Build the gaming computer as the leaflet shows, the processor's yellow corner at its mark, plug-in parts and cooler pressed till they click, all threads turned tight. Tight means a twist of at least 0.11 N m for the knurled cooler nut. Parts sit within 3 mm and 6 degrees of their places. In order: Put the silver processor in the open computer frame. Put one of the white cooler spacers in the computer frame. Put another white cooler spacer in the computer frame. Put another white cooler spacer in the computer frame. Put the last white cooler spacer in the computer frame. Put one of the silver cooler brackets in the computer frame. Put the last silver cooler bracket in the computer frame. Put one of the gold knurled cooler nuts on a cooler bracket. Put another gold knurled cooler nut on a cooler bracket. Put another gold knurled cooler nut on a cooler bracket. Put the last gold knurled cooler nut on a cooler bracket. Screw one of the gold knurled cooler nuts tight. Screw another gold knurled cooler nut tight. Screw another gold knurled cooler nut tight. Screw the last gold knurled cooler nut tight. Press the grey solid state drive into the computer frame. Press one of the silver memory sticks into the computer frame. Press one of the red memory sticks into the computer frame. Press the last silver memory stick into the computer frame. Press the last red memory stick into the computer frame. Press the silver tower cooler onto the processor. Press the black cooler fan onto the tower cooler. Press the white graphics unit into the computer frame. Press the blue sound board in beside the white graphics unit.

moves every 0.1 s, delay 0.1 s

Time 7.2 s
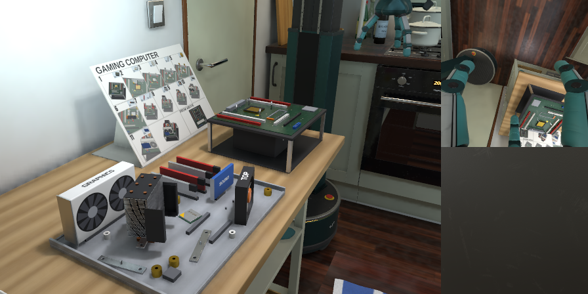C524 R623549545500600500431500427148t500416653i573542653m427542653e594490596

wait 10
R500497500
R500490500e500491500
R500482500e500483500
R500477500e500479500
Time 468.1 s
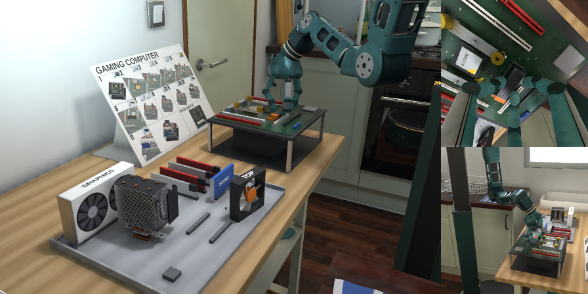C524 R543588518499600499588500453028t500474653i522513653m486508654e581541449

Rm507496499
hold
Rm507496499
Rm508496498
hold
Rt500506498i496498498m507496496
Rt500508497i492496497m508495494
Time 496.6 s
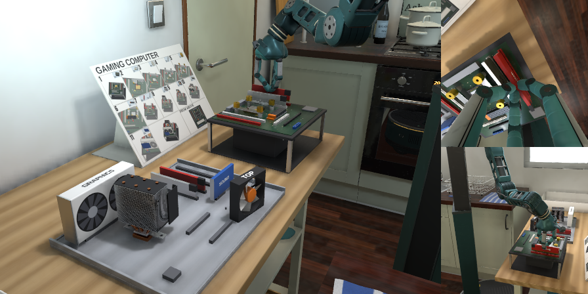C524 R537582549501600499600499495001t500494651i512507652m495503650e572527485

hold
hold
R500502500500501500500
R500504501
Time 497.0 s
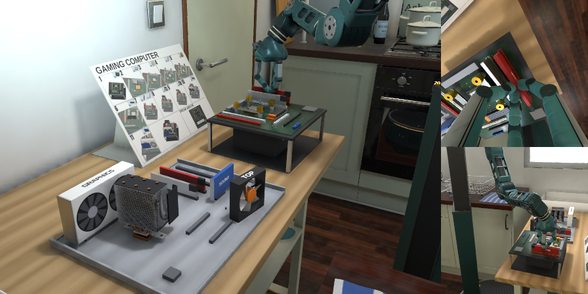C524 R537583549501600499600499495001t500494651i512507652m495503650e572528485

R500505500
R500506500
R500508500
R500509500
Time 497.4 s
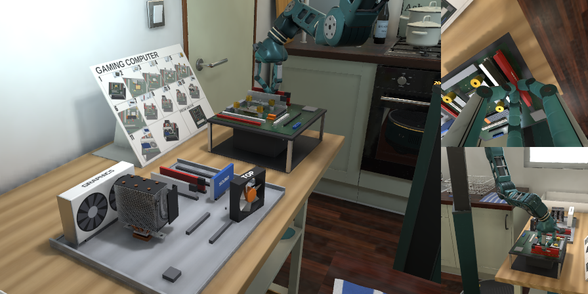C524 R537584549501600499600499494001t500494651i512507652m495503650e572527485

R500511500
R500512500
R500513499
R500513500
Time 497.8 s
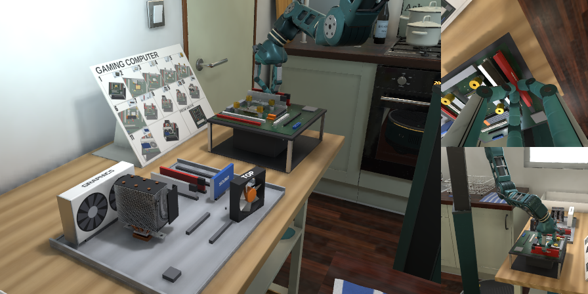C524 R537585549501600499600499494001t500495651i512507652m495503650e572527486

R500513500
R500513500499500499500
hold
hold
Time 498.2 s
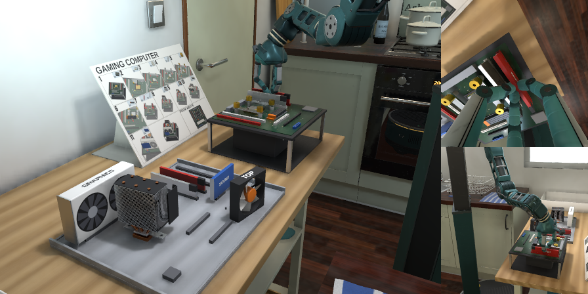C524 R537585549501600500600499494000t500495651i512507651m495503650e571527486

R500508500
R501503500
R501500500
R500497500
hold
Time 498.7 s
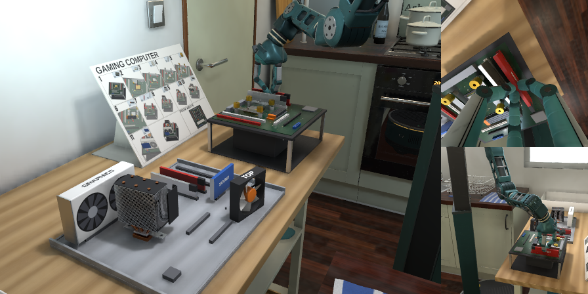C524 R537585549501600499600499494001t500495651i512507652m495503650e572528485

hold
R501500500t500527479i463478467m534481467
R501501500t500519486i470483477m525485478
Rt500502496i488493492m506496494
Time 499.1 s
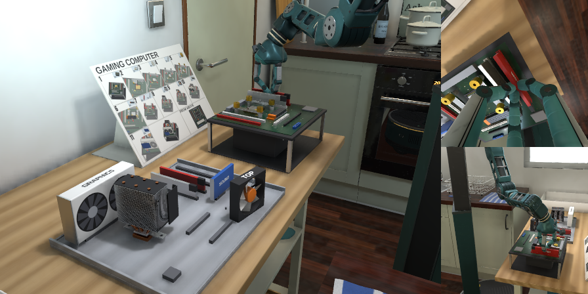C524 R537585549501600499600499494001t500494651i512507652m495503650e572528485

R501502501t500489501i502501500m491505501
Rt500488502i504502501m489506502
R501499500t500489503m488507503
R500491500m491505503
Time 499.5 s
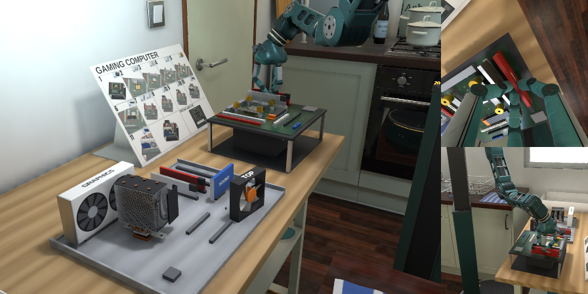C524 R537585549501600499600499494012t500486651i514508652m489506651e572527485

R500483499t500499500m496502501
R500486500m500500501
R500494499m502499500
hold
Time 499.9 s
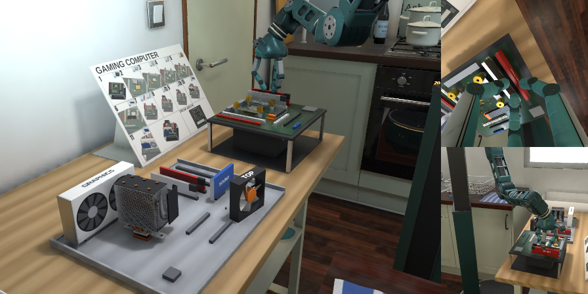C524 R538580549501600499600499494022t500481652i516509653m482511653e572527485

Rm502499499
hold
hold
R498487497503493503500
R494475492507486507500
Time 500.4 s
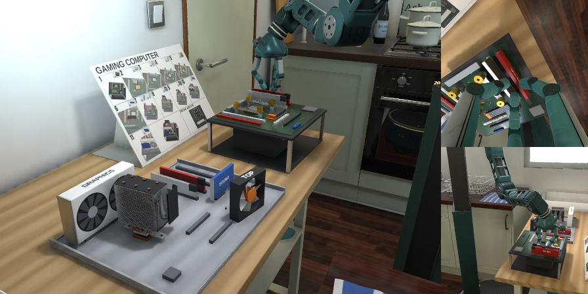C524 R538580549501600499600499494021t500481652i516509653m484509652e572527485

R486480481512477509500
R480494470515470510500
R477503467516465508500
R478506469517464505500
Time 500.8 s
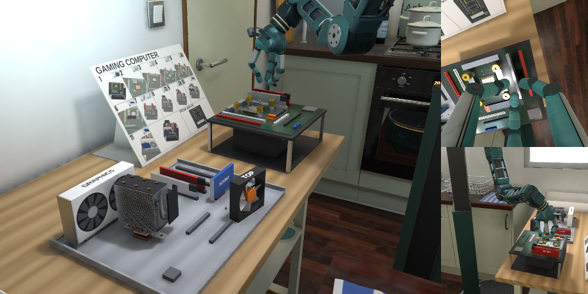C524 R532573543488598513596508525021t500481652i516509653m484509652e573532478

R479507472518464503500
R481507474518465501500
R482506476518466499500
R482506476519465497500
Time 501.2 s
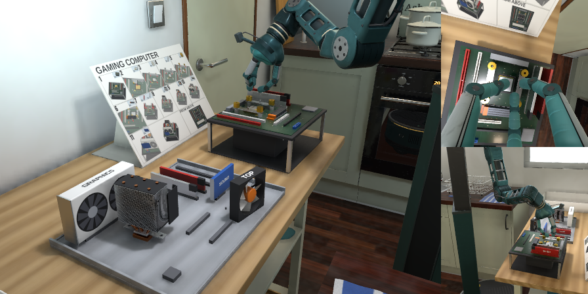C524 R523575531473592528571499571021t500481652i516509653m484509652e574537467

R483506477520466495500
R484505478521466494500
R484504479521467493500
R485504479521468491500
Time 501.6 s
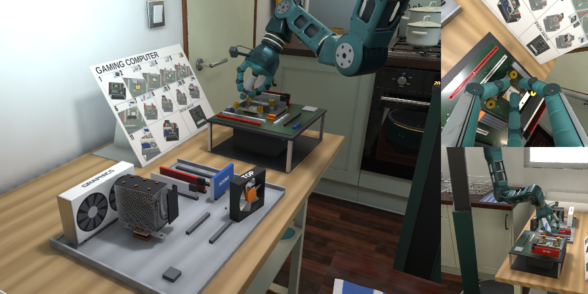C524 R515577522462584538528472592021t500481652i516509653m484509652e573539460

R485503480521469489500
R485503480521468488500
R485503480521468487500
R486503480520469486500
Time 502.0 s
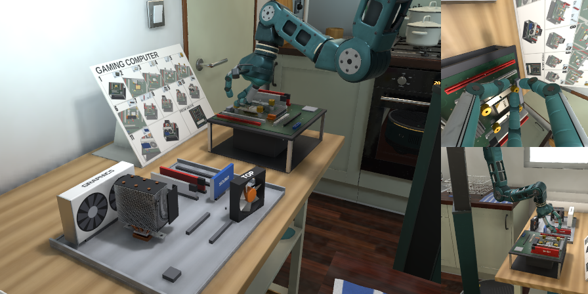C524 R509579514455578544480444580021t500481652i516509653m484509652e572540454

R486502480520470484500
R486502480519470483500
R486502480518470482500
R486503480517470481500
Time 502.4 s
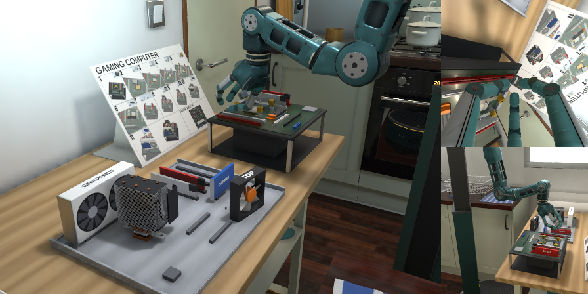C524 R503580505453576545437435543021t500481652i516509653m484509652e570540449

R486502480516470481500
R486502480516469480500
R487503480514469479500
R487503479513469479500
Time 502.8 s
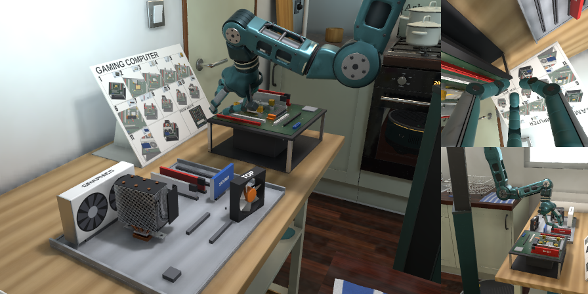C524 R497581497455578542412452495021t500481652i516509653m484509652e567540446

R486504479511468480500
R486504478510467480500
R486505478509467480500
R486506477508467480500
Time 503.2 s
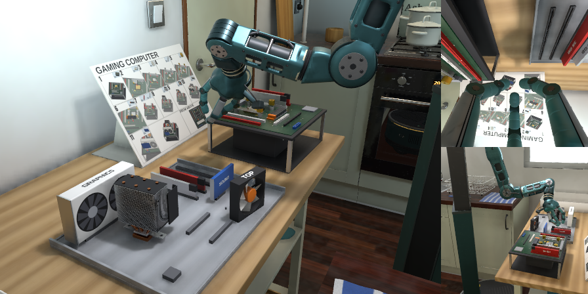C524 R491583488461585536416484448021t500481652i516509653m484509652e563539444

R485506476506466481500
R484506475505465481500
R484507475503465482500
R483508473502465483500
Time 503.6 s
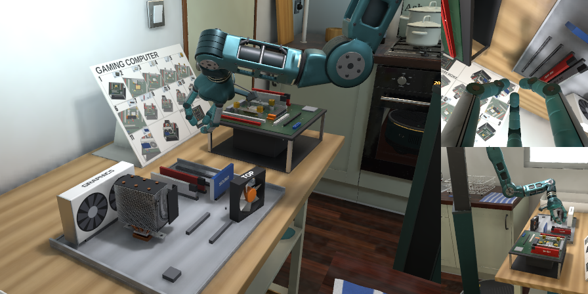C524 R485585478471592528450510414021t500481652i516509653m484509652e559538441

R482509471500464484500
R481510469498464484500
R478510466495464484500
R478512464493465485500
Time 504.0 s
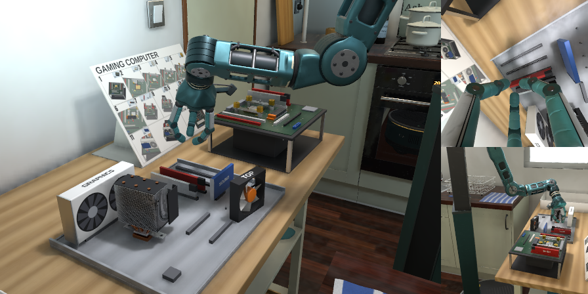C524 R478589465483597516503517401021t500481652i516509653m484509652e554537439

R481515470492471488500
R486517478493479491500
R493511489495489495500
R498504496
